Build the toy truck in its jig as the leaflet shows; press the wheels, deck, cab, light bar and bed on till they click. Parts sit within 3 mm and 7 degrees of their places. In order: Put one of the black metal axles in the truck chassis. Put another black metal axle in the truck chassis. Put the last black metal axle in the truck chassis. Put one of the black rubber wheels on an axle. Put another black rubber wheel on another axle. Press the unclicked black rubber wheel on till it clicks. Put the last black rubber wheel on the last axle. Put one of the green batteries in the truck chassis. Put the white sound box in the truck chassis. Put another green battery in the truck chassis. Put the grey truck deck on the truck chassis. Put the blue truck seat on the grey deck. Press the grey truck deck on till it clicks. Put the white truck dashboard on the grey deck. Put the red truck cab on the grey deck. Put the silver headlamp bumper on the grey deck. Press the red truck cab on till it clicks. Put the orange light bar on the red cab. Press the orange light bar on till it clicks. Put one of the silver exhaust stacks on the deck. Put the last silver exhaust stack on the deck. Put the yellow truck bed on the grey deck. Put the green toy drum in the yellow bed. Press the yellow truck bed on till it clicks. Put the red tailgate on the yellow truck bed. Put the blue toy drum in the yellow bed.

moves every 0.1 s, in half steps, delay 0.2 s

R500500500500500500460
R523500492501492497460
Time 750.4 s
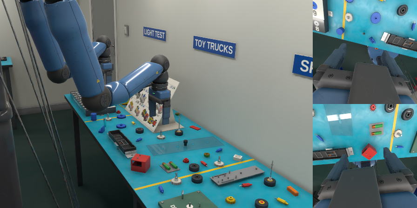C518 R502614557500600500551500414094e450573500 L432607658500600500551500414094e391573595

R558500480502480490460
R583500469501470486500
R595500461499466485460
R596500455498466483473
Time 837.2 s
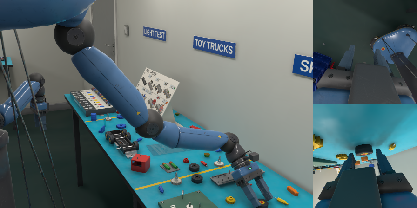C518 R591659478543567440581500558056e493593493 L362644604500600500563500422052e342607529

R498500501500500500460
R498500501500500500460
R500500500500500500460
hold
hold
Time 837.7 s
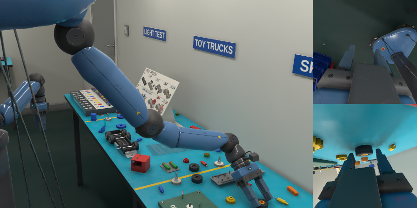C518 R591659478544567440581500558056e493593493 L362644604500600500563500422052e342607529

R499498498500500500460
R500498500500500500490
R500500500500500500490
R500500500500500500490
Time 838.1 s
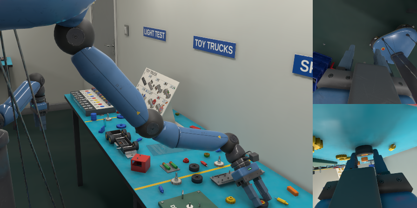C518 R591659478544567440581500558042e493593493 L362644604500600500563500422052e342607529

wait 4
R500474500
R498448505
R492438527505504493500
R488438554510508485500
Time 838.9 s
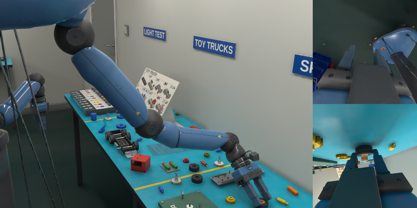C518 R591657478544567440581500559042e492594493 L362644604500600500563500422052e342607529

R482450580516508480500
R475464597521510475500
R466470602524512473500
R461468600527510474500
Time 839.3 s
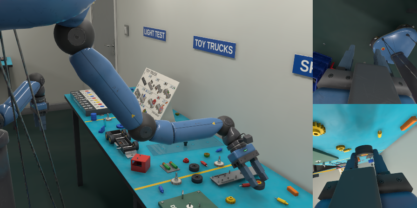C518 R589644490548567444583487555042e486597495 L361644604500600500563500422052e342607529

R454468597529510478500
R451470594530510479500
R444470591530510479500
R439476589529512482500
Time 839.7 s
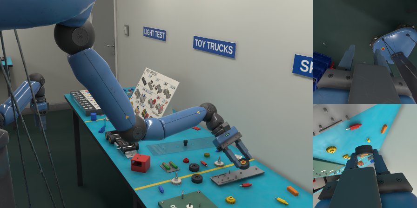C518 R580637512556568453582461542042e477600500 L362644604500600500563500422052e342607529

R436486589530512484500
R431498587531512486500
R427504584531512486500
R423506580532512487500
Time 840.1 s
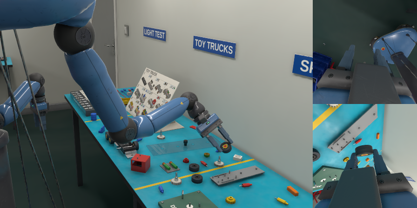C518 R564632535563569465577440521042e467603503 L362644604500600500563500422052e342607529

R421506576533512489500
R416508572533512489500
R412506568534512491500
R409506563535512493500
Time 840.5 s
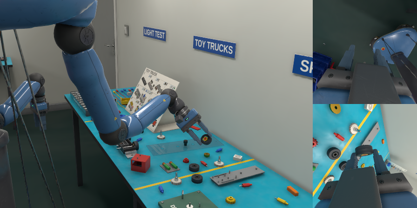C518 R549633551567570474572431501042e461605504 L362644604500600500563500422052e342607529

R407504559536514495500
R404504554537514496500
R401504548535514497500
R400504542536514499500
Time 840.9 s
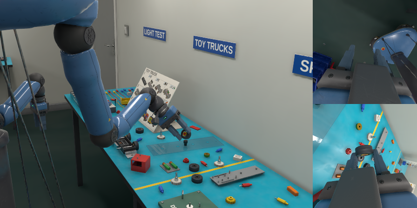C518 R526634567570571488566430472042e451607502 L362644604500600500563500422052e342607529

R401504535537514501500
R400504529535514502500
R399502523536514503500
R400502517535514506500
